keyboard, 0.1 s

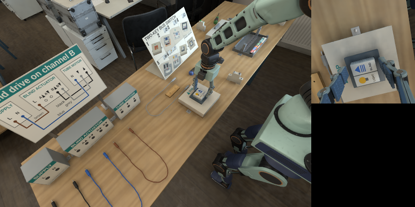R 181 655 507, 0 100 0, 73 0 -69, 72. Base. Camera 743, -10 83 55, 99 12 0

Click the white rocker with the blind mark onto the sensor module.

> r6
